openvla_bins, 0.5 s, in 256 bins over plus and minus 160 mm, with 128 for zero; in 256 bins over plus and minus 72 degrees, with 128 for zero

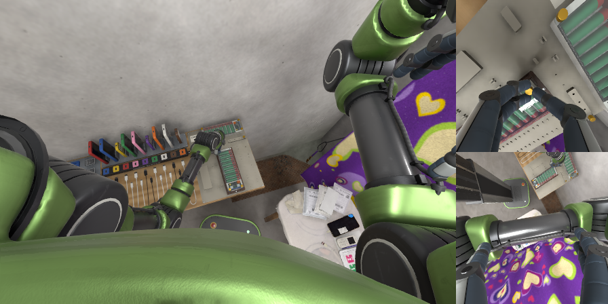R 244 -49 232, 0 41 91, 17 -90 40, 126, tips 0 -75 146, 12 74 147, -12 74 147. L -50 -15 1002, 1 38 92, 47 -82 33, 0, tips 0 8 145, 12 -10 146, -12 -8 146. Base. Head 10 66. Camera 1814, 0 -41 -91

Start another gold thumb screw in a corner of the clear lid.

128 128 128 128 128 128 255 128 128 128 128 128 128 128 128 128 128 128 130 128 128 128 0 128 128 128 128 128 128 128 128 128 128 128 128 128 128
